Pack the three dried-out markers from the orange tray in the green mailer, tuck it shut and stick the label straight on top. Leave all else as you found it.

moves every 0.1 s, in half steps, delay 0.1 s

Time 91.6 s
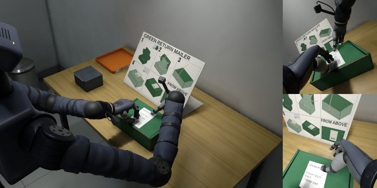C538 R523716503444579525568527569045t520505625i515588626m507543575r490540566l479539560e514688397 L493712486540589521437543435004t516461624i524442626m507442625r490460566l478461559e399710507

Rt495509500 L499512498
Rt495509499
Lt497517502
R503508501t495509499 Lt497518502
R507490495t494506500i500501500 L492500506t497527501i500492499m500492500
R514456486501500497500 L477480518t497537500i500484500m500484501
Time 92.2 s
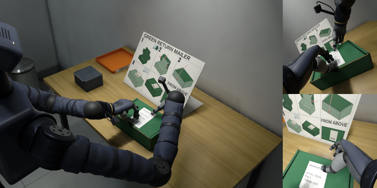C538 R523716502444579525568527568042t517509624i515588626m507543575r490540566l479539560e515688396 L493712486539590521437543435012t515467624i524441625m507441625r490460566l478461559e399710507

R516430461502500495500t495502500 L461460538503500501500t497543496i500480500m500479500
R510426424505500491500t500496500e515464422 L449446554506500498500t499528496i500485500e469482550
R507434396506498489500t501494500 L440442564507500497500t500508498e457478559
R503444382506498489500 L438446571509498496500t503486502e448480556
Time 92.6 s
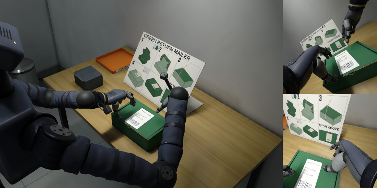C538 R526703491448581527569522569042t514509624i515588626m507543575r490540566l479539560e517683388 L485703495540589523437545436070t513506622i524421625m507421625r490460566l478461559e395709513

R502452380506498489500t501497500 L441452572511498495500t503482502e442480552
R501456383506498489500 L443456571509498496500t501486501e440480549
R501460398505498491500 L452462561507498497500t500493500e445482540
R500468422504498494500 L465472545506498498500e458486528
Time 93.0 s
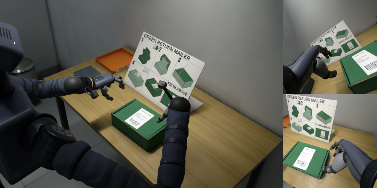C538 R527693466455584531570512570046t515505624i515588626m507543575r490540566l479539560e515673361 L472693511542586529439551439054t515489624i524420625m507420625r490460566l478461559e383704525

R502482454503498497500 L478484526504498498500e475490517
R503494481 L492494512
R501500497500500500500
L500502500500500500500
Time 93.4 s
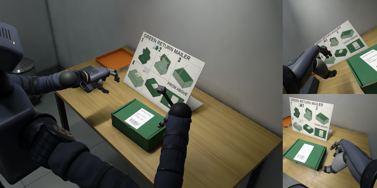C538 R527689458457584532570509571046t515505624i515588626m507543575r490540566l479539560e511665348 L468689516543585531440553439053t515487624i524420625m507420625r490460566l478461559e377702529

L499500498
hold
hold
hold
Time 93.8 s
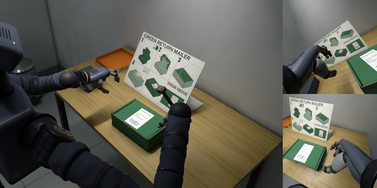C538 R527689458457584532570509571046t515505624i515588626m507543575r490540566l479539560e511665349 L468689516543585531440553439052t515487624i524420625m507420625r490460566l478461559e377702529

hold
hold
hold
hold
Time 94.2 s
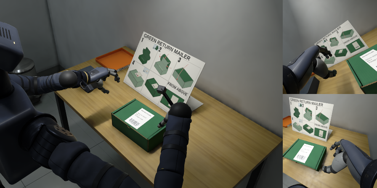C538 R527689458457584532570509571046t515505624i515588626m507543575r490540566l479539560e511665349 L468690516543585531440553439052t515487624i524420625m507420625r490460566l478461559e377702529

hold
hold
hold
hold
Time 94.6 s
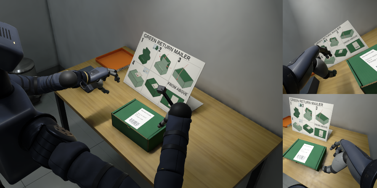C538 R527689458457584532570509571046t515505624i515588626m507543575r490540566l479539560e511665349 L468690516543585531440553439052t515487624i524420625m507420625r490460566l478461559e377702529

done
